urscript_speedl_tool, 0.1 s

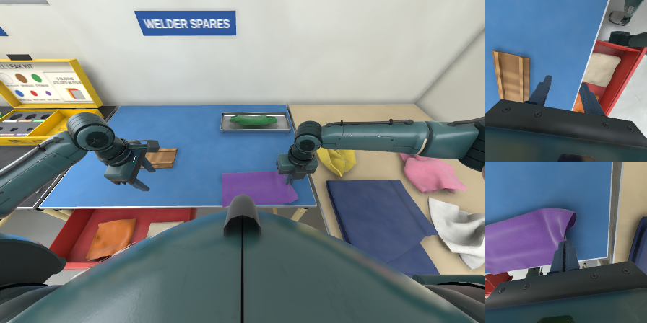R 163 487 301, -1 100 0, 100 1 5, 2. L -295 427 271, 5 99 9, 0 9 -100, 55. Base. Head 0 52. Camera 1335, 0 78 62, 100 0 0

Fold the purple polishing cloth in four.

speedl(in_tool([0.002, -0.082, -0.101, -0.40, -0.01, -0.01]), a=5) # right
rq_move(255) # right
speedl(in_tool([0.000, 0.000, 0.000, 0.00, 0.00, 0.00]), a=5) # left
rq_move(129) # left
set_base([0.000, 0.000, 0.00])
set_head([0.00, 0.00])
